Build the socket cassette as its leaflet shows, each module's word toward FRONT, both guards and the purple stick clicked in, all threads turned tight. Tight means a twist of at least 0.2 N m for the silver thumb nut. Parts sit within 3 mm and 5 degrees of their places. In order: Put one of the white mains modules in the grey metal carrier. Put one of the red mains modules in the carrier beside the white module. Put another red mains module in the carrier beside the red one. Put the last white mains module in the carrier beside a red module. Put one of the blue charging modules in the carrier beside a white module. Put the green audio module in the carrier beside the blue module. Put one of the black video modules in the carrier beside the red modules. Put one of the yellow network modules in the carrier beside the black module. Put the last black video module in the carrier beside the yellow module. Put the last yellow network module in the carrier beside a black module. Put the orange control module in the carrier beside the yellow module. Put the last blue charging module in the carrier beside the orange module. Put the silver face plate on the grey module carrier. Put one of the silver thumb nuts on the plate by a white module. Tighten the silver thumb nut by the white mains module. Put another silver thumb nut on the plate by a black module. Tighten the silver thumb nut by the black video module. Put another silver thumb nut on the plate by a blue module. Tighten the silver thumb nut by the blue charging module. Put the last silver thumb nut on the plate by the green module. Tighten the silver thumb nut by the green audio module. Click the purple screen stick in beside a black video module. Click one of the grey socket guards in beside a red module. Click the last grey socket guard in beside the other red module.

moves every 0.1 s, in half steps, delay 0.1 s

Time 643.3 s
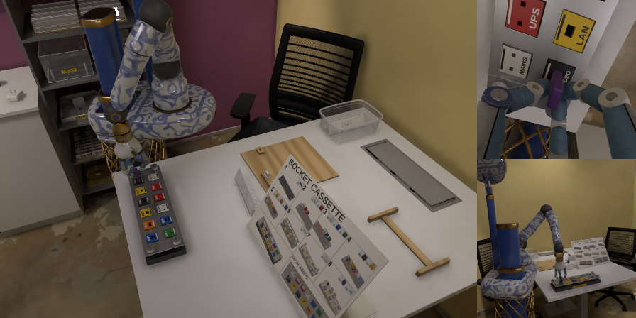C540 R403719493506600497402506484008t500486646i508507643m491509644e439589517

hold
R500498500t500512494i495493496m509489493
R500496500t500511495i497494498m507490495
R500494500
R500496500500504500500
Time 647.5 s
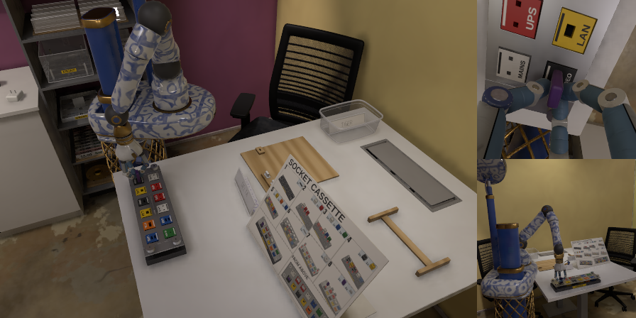C540 R403722493506600497401506487007t500486647i508506643m494508643e438590515

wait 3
Rt500514493i492493494m509491493
Rt500506498i496497498m504496498
Rt500499500i501500500m499500500
Rt500499500i501501500m499501500
Rt500499499i502501500m498501500
Rt500498499i502501500m498501500
Rt500495499i505502500m496502500
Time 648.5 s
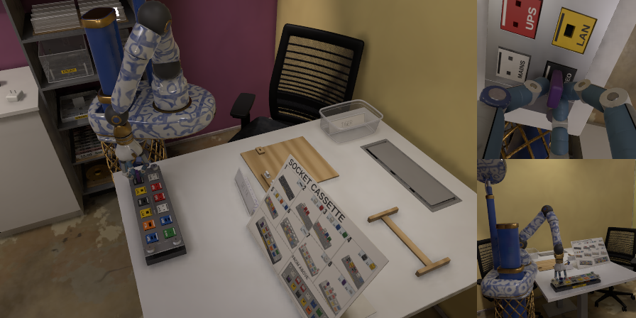C540 R403722493506600497401506487012t500483647i509508643m492510643e438590515

Rt500491500i510504502m489504502
Rt500493500m489503502
Ri508503503m491501503
Rm495500502
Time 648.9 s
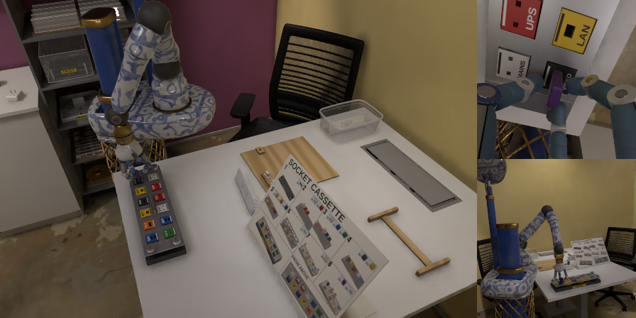C540 R403722493506600497401506487030t500475646i519511645m481513645e438590515

R500492500
R500482500
R506468501m499500500
R514456500
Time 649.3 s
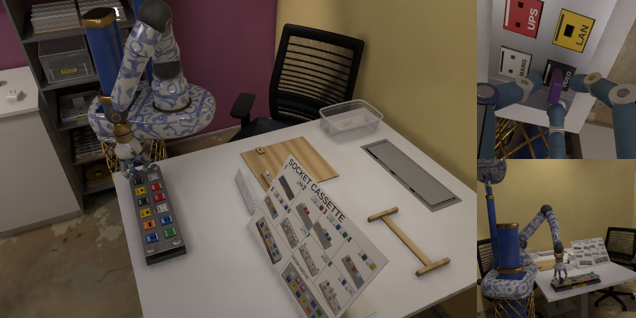C540 R404718493506600497401506487033t500475646i521512647m479512646e439588518

R536450502500498500500i501500500
R559454503500494502500
R587468503500494502500
R609482505502494502500
